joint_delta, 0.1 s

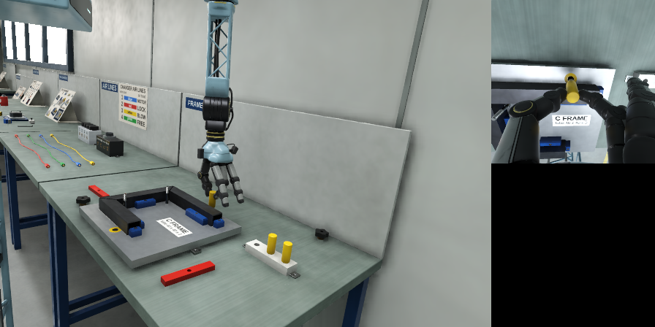R joints -30 74 -4 107 -41 -1 136, 538 222 117, 2 -6 -100, 42 -91 6, 17, tips 0 -22 175, 30 103 173, 0 18 176, -30 100 175. Torso joints 966. Camera 277 -772 481, 34 91 -24, 94 -32 10

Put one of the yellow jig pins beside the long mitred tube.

R497512497491504495498485t500522491i500500500m500469485r500500500
